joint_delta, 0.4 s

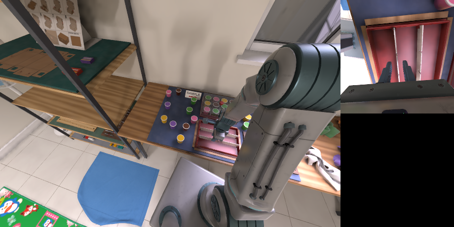R joints -29 22 -14 138 14 21 80, 377 94 73, 0 0 -100, 97 23 0, 26. Torso joints 502. Base. Camera -12 186 724, 52 29 -81, 48 -88 0

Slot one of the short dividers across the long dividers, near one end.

R604474474478481548391500 B500500500
